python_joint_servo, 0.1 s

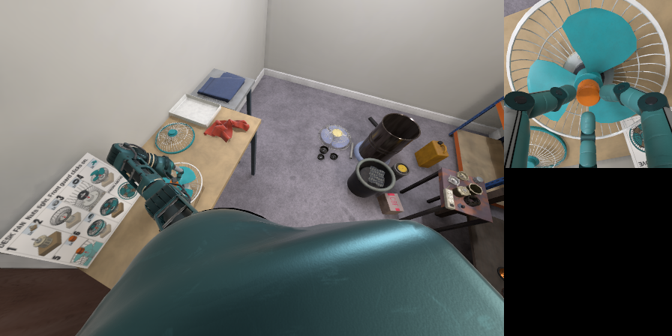R joints -24 44 49 -37 -111 -69, 553 139 204, -1 0 -100, 11 99 -1, 32, tips 0 -24 151, 21 12 152, -21 12 152. Torso joints 842. Base. Camera 90 -29 919, 44 -21 -87, -44 -90 0
arm.servo_j([-0.412, 0.768, 0.858, -0.645, -1.946, -1.197])
arm.gripper.move(0.032)
arm.move_thumb(0.000, -0.024, 0.151)
arm.move_index(0.021, 0.012, 0.152)
arm.move_middle(-0.021, 0.012, 0.152)
torso.move(0.842)
base.move(0.000, 0.000, 0.000)

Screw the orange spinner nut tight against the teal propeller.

arm.servo_j([-0.416, 0.754, 0.884, -0.658, -1.932, -1.240])
arm.gripper.move(0.031)
arm.move_thumb(0.000, -0.023, 0.152)
arm.move_index(0.019, 0.011, 0.153)
arm.move_middle(-0.019, 0.011, 0.153)
